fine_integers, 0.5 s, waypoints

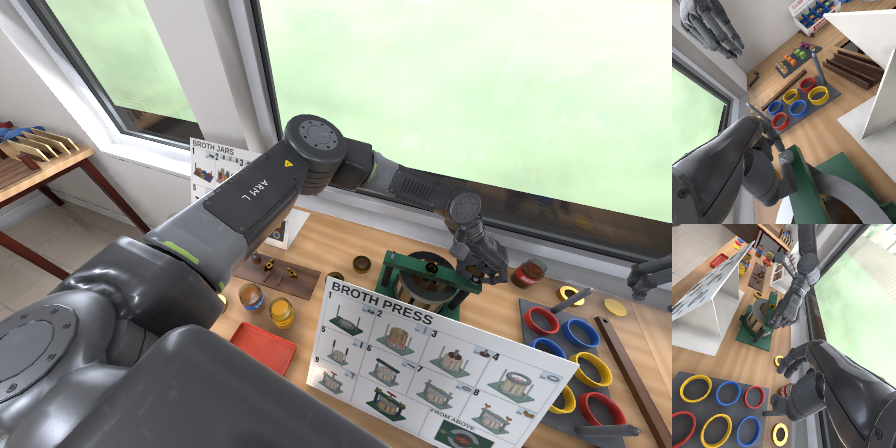R 473 -376 292, 0 0 -100, 21 98 0, 31, tips 15 23 124, 23 69 125, 7 70 125, -10 40 66, -21 39 59. L 468 -132 165, -6 -5 -100, -10 99 -4, 10, tips 18 -29 107, 18 -64 108, 6 -44 64, -10 -42 57, -22 -41 52. Base. Head 27 48. Camera 64 33 685, 59 31 -75, 46 -89 0
47287,-37589,29219,-3382,-31227,-61,3124,1467,2348,12401,2350,6944,12524,674,6999,12478,-983,4025,6584,-2144,3887,5945,46798,-13169,16513,1565,-30786,714,1034,1788,-2877,10679,1806,-6373,10847,631,-4450,6425,-1042,-4229,5740,-2152,-4075,5221,0,0,0,4741,8394

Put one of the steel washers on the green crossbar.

47292,-37583,29214,-3378,-31227,-61,3070,1491,2346,12394,2338,6910,12533,676,7004,12475,-985,4026,6586,-2091,3889,5921,46820,-13138,15590,1577,-30793,724,0,1699,-3148,10496,1906,-5872,10547,633,-4458,6427,-1061,-4257,5721,-2114,-4073,5215,7,11,3,4735,8389
